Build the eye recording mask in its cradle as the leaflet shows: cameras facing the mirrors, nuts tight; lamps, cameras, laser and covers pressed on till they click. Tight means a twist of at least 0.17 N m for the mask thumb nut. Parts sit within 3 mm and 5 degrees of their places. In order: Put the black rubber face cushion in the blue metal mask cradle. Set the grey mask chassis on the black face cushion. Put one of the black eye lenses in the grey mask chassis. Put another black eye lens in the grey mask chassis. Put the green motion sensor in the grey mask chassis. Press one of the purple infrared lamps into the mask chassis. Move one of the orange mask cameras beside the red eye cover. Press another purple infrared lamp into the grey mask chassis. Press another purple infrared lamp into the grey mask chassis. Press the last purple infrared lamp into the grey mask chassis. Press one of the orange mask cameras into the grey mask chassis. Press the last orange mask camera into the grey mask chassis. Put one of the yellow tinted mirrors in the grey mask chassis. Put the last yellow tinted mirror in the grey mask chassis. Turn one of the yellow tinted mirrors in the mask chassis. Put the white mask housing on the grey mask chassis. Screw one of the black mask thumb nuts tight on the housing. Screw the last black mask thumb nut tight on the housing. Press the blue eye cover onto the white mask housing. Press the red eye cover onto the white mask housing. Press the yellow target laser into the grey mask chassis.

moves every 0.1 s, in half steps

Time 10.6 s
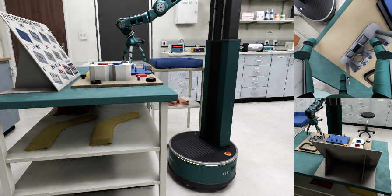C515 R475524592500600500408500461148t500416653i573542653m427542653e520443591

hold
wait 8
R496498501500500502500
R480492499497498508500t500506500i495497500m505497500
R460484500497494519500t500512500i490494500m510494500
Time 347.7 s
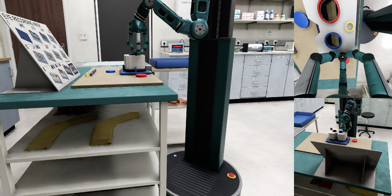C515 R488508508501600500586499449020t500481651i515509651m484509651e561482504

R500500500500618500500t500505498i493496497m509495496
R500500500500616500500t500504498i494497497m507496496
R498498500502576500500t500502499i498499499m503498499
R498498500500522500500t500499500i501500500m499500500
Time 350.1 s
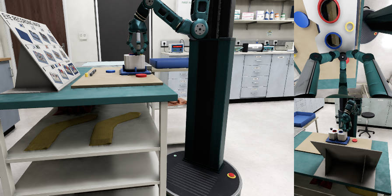C515 R488507508501600500586500449019t500482650i515509651m484509651e561482504

R500500500500620500500t500508497i488493494m513492494
R500500500500616500500t500506497i491495495m510494495
R498500500500574500500t500502499i497498498m504498498
R498500500500522500500t500499500i501500500m499500500
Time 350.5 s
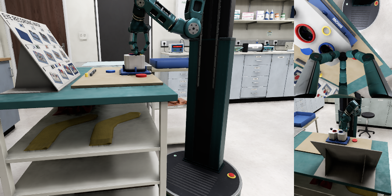C515 R488507508500600500537500407020t500481650i516509651m484509651e552482502

R500500500500456500500
R500500500500408500500
R500500500500384500500
R500500500500388500500t500498501i500500501
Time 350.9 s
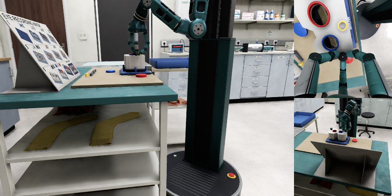C515 R488507508501600500585499447023t500480651i517510651m483510652e559482503

R500500500500426502500t500503499i494496497m507496497
R500500500500474502500t500508497i488493494m513493494
R500500500500540500500
R500500500500592500500t500505498i492495496m509495496
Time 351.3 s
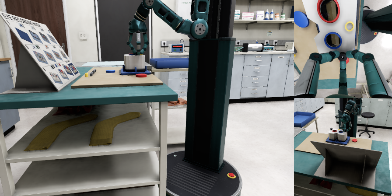C515 R488508508501600500586499449020t500481651i515509651m485509651e561482504

R498500500500620500500t500506498i492495496
R498500500500616500500t500505498i493496496m508496496
R498498500500576500500t500502500i498499499m503498499
R500498500502522500500t500499500i501500500m499500500
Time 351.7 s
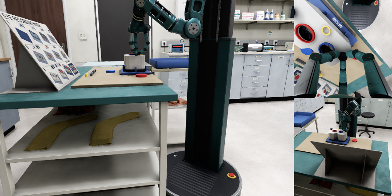C515 R488507508500600499537500407021t500481651i516509651m484509651e552482502

R500500502502456500500
R500500502500408500500
R502500502500384500500
R502498500500386500500t500500501i502501501m498501501
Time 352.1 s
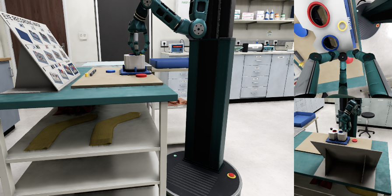C515 R488508508501600500585499447023t500480651i517510651m483510652e559482503

R500498500500424502500t500499501i499499500m502499500
R498500500498474502500t500505498i493496497m508495496
R500502500498540500500t500510496i487492494m514492493
R500502500500592500500t500505498i493496497m508495496
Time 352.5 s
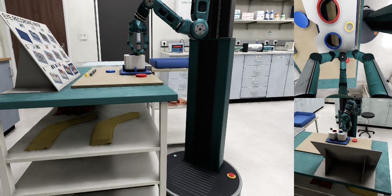C515 R489508508500600499586499449020t500481651i515509651m484509651e561482504

R498500498500618500500t500506498i493496497m509495496
R498500500500616500500t500507497i491495496m511494495
R498500500500576500500t500508497i489494495m512493494
Rt500509496i488493493m514492493
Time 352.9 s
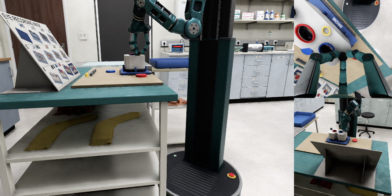C515 R488508508499600499536500407020t500481651i515509651m484509651e552482502

Rt500510496i486492493
hold
Rt500507497i490494495m511494495
Rt500502499i497498498m504498498
Rt500499500i501500500m500500499
Rt500498500i501501500m499501500
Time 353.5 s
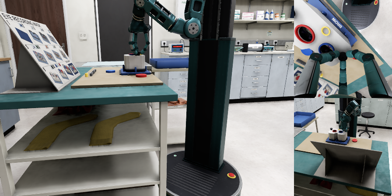C515 R488507508500600500536500407022t500480651i516509651m484509652e552482502

R500500500500492500500
R500500500500452500500
R500500500500408500500
R500500502500386500500t500501500
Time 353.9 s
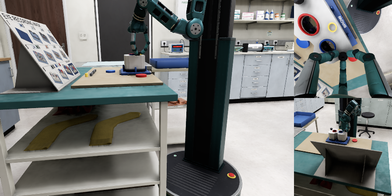C515 R488508508501600499565499424024t500479651i517510652m483510652e556482503

R500500502500390502500t500500501i502501501m501500501
R500500500500426502500i498499499m502499499
R500500500500476502500t500505498i492495496m508495496
R500500500500540500500t500509496i486492493m513492493
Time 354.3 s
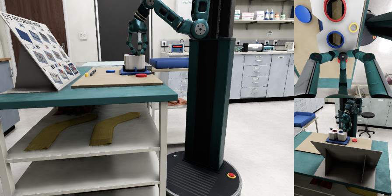C515 R488508508500600500594500467023t500480652i517510651m483510652e562482504

R500500500500592500500t500507497i489494495m511494495
R500500500500618500500i491495496
R498500500500616500500t500505498i493496497m508495496
R498498500500576500500t500502499i498499499m503498499
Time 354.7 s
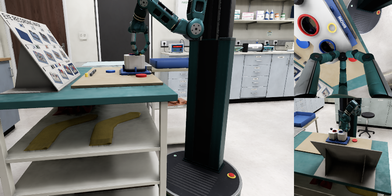C515 R488508508500600499548500412020t500481651i515509651m484509651e554482502

R498498500502522500500t500499500i500500499m499500500
R500500500500456498500i500500499
R500500500500408498500t500499500
R502500502500386500500
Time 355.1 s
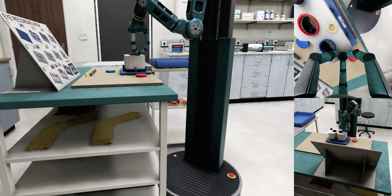C515 R488508508501600500565499424023t500480651i517510651m483510652e556482503

R500500502500388502500t500499501i501500501
R500498500500426502500t500504499i496497499m506496498
R500500500500474502500t500509496i490494495m513493494
R500500500498540500500i489493494
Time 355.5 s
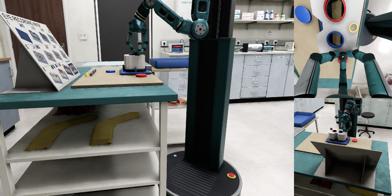C515 R488507508500600501594500467021t500481651i516509651m484509651e562482504

R500500500498592500500t500506497i492495496m509495495
R500500500500618500500m510494495
R500500500500616500500t500505498i493496497m508495496
R498500500502576500500t500502499i498499499m503498499
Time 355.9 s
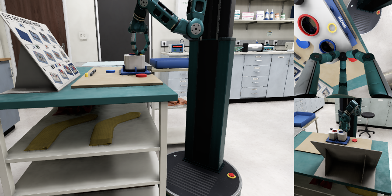C515 R488508508500600499548499412020t500481651i516509651m484509651e554482502

R498500500502522500500t500499500i501500500m499500500
R500500500500456498500
R500500502500408498500
R502500502500384500500
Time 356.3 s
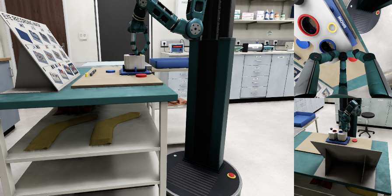C515 R488508508501600500564499423023t500480651i517510651m483510652e556482503

R500500500500388502500t500499502i503502502m498501501
R500498500500424502500t500499500i499500500m502499499
R500498500500474502500t500504498i493496497m508495496
R500500500498540500500t500511495i485491492m515491492
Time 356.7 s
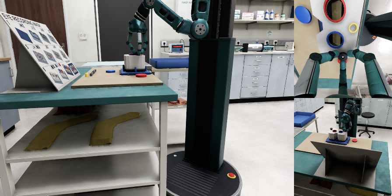C515 R488507508500600501594500467023t500480651i517510651m483510651e562482504

R500502500498592500500t500509496i488493494m514492493
R498500500500618500500t500507498i492495496m511494495
R498500500500616500500t500505498i493496497m509495496
R498500500502576500500t500502499i498499499m503498499
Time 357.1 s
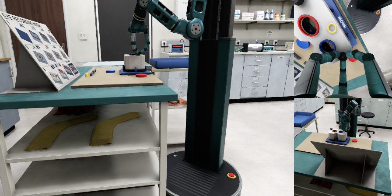C515 R488508508500600499548499412020t500482651i515509650m484509651e554482502

R498500500502522500500t500499500i500500499m499500500
R500500500500466498500i500500499
R500500500500428498500
R500500500500410500500
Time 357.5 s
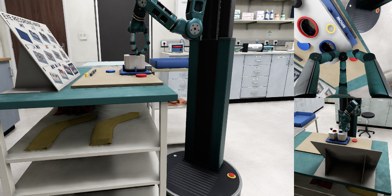C515 R488508508501600500559499419023t500480651i517510651m483510651e555482503

R500500500500414502500t500498501i501501501
R500498500500442502500t500503500i496498499m506497498
R500500500500480502500t500508497i490494496m512493495
R500502500498530500500t500511495i486492493m515492492
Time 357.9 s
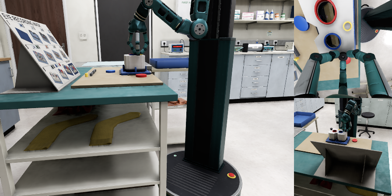C515 R488507508500600501587500450021t500481651i516509651m484509651e561482504

R500500500498572500500t500507497i490494495m511494494
R500500500500594500500t500504498i493496497m508495496
R500500500500592500500t500505498m509495496
R500500500500560500500t500507497i491495496m511494495
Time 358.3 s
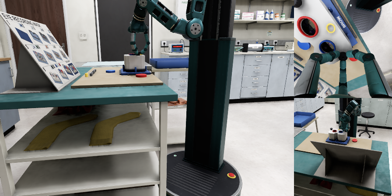C515 R488508508500600500546500411020t500481651i516509651m485509651e554482502

Rt500509496i489494494m512493494
R500500502i488493493m513493493
hold
Rt500507497i491495495m509495495
Rt500502499i497498499m503498499
Rt500499500i501500500m499500500
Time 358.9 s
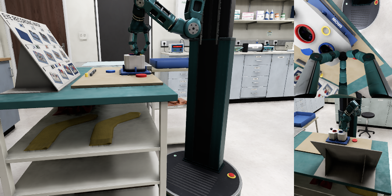C515 R488508508500600500537500407021t500481651i516509651m485509651e552482502

Rt500498500i501501500
Rt500498500i502501500m499501500
R500500500t500498500
R500500500500494500500t500499500
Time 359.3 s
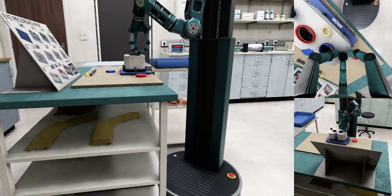C515 R488508508500600500536500407025t500479651i518511651m482510652e552482502

R500500500500462498500m500500499
R500500500500426498500
R502498500500408500500
R502498500500412502500t500500501i500500501m500500501
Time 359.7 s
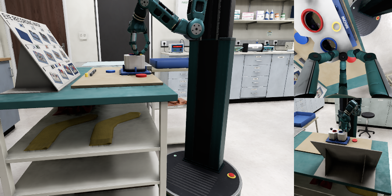C515 R488508508501600500572499431026t500478651i519511651m482510651e557482503

R500498502500444502500t500502501i498499501m501499501
R498500500500478502500m501499501
Rt500503501i497498501m499501501
R500500500t500504498i495497497m505497497
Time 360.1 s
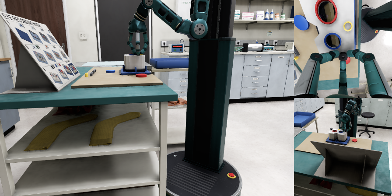C515 R488507508500600500588500452024t500480652i517510652m482510652e561482504

Rt500510495i487492493m514492493
R500500500500506500500t500507496i490494494m511493494
R500500500500530500500t500508496i489494494m511493494
R500500500500556500500t500510495i486492492m515492492
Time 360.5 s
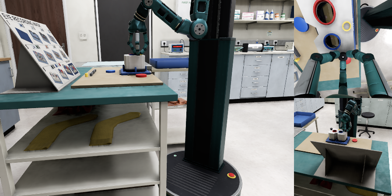C515 R488508508500600500583500445020t500482651i516509651m484509651e560482504

R500500500500570500500t500513493i483490489m518490489
R500500500500572500500t500516491i480488487m521488487
R500500500500572500500t500514493i483490490m518489489
R500500500500568500500t500515492i481488488m521488487
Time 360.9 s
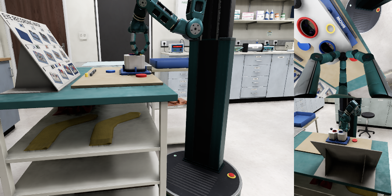C515 R488508508500600500546500411018t500483651i515509650m485509651e554482502

R500500500500544500500t500517491i478487486m523486485
R500500500500518498500t500519490i477486485m524486484
hold
Rm524486484
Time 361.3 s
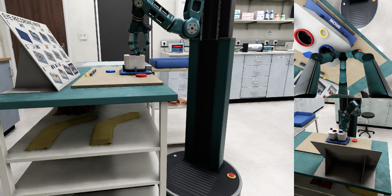C515 R488508508500600500528500404018t500483651i515509650m485509651e550481502

Rt500514493i482489489m519489489
Rt500505498i494496497m507496497
Rt500499500i501500500m499500500
Rt500499500
Rt500498500i501501500m499501500
Ri501501500m499501500
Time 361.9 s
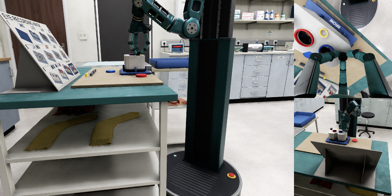C515 R488508508500600500528500404023t500480651i517510651m483510651e550481502

hold
hold
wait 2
R500482500501500508500
R500464502502500516500t500498500i501501500m499501500
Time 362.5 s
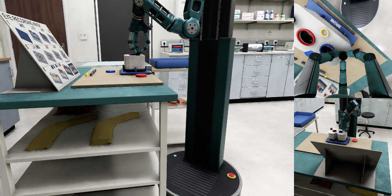C515 R488505508497600500527501404025t500480651i518510651m482510651e550481502

R495464505502502514500t500491500i508504500m493504500
R481476509501502508500t500485501i513508501m487508501
R456486520500504500500t500483501i515509501m485509501
R434494532499504492500
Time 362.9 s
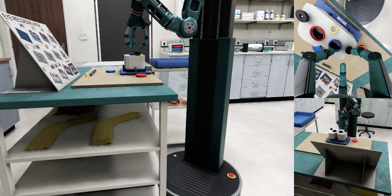C515 R482501511493600501525503403054t500464652i530518652m469518652e547481501

R419498540498504488500
R415500541498504488500
R408500546499506494500t500499500
R400500551500506498500i501501500
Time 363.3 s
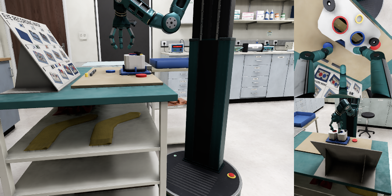C515 R464501521500600500522499402063t500460652i534520652m466520652e528475503

R400514551500508500500
R408536546502508502500
R438572529502508502500
R468598515500506502500
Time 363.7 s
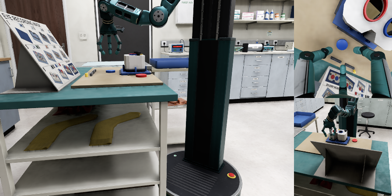C515 R448511529502600500517499401064t500460652i535520652m466520652e514467507

R492596503501506504500
R502572500
R504540497
hold
